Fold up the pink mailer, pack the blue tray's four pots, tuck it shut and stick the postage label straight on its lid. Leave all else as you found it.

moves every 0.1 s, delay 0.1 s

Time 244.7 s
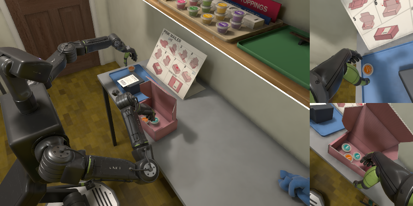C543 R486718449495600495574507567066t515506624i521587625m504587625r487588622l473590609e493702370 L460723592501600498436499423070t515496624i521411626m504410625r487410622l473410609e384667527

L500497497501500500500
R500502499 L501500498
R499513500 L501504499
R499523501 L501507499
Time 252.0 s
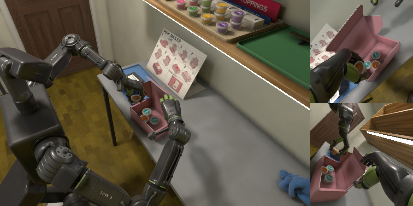C543 R517687440499572570470433568068t515505624i521588625m504588625r487589622l473590609e491702336 L483708472500600498405500469031t515478624i521433625m504430625r488432622l473435609e403651517

R522489505507490496500 L543516468t500494499m500504498
R522490506507490495500 L544516469t500496500i500502500m500504499
R522491507506490495500 L544516469i500501500m500503499
R516492506505492496500 L535513475e531510468
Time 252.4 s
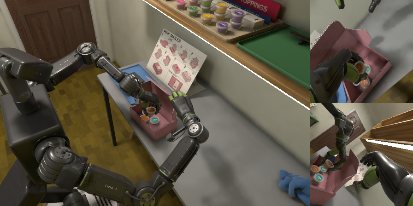C543 R526683442492564576458429556068t515505624i521588625m504588625r487589622l473590609e494701347 L500715460500600498405499469032t515479624i521433625m504430625r488432622l473435609e418655507

R506495503 L517506488
R499497501 L503499499500500499500t500497499
Lm500502499
Li499500500
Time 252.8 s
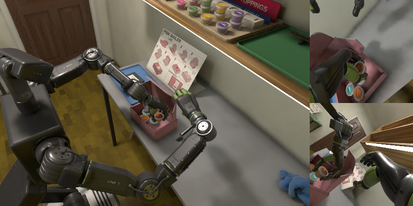C543 R529682444490562578453428551068t515505624i521588625m504588625r487589622l473590609e496698354 L507718455500600498405500469033t515479624i521433625m504430625r488432622l473435609e426657498

L499499501t500495500i500501500
R500500500 Lt500492499i500502499m500503499
L499500502i500503499
R498499501 L498500503t500494499m501504499
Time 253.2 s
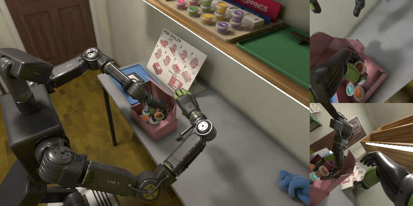C543 R530682444490562578453428551068t515505624i521588625m504588625r487589622l473590609e496698354 L508718455500600498405500469032t515478624i521433625m503429625r488433622l473435609e426657498

hold
hold
hold
L500512500501502500500
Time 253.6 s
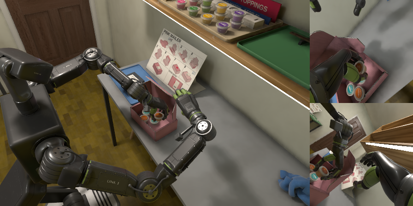C543 R529682444490562578453428551068t515505624i521588625m504588625r487589622l473590609e496698354 L507718456501600498405500469032t515478624i521433625m504429625r488433622l473435609e426658499

L500525499503503500500
L500529498503503501500
L500526498502503501500
L499522499
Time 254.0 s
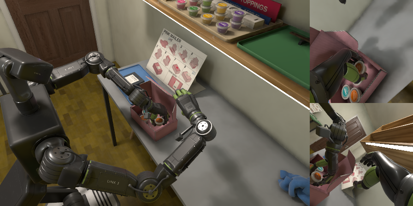C543 R529682444490562578453428551068t515505624i521588625m504588625r487589622l473590609e496698354 L508730455499600502403499474032t515478624i521433625m504429625r488433622l473435609e428664497

L499516500e503509497
L499513501e502506498
L499512500t500496499m500503499e502507498
L499507500t500499500i500501500m500501500e501505499
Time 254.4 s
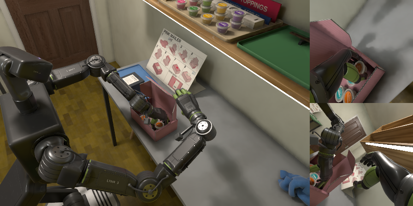C543 R529682444490562578453428551068t515505624i521588625m504588625r487589622l473590609e496698354 L508737455499600502403499474032t515478624i521433625m504429625r488433622l473435609e429668496

Lt500501500i500499500m500499500r500499500l500499500
L498498500t500503500i500496500m500497500r500496500l500496500
Lt500505500i500494500m500495500r500495500l500494500
L499499500t500512500i500482500m500487500r500488500l499480500
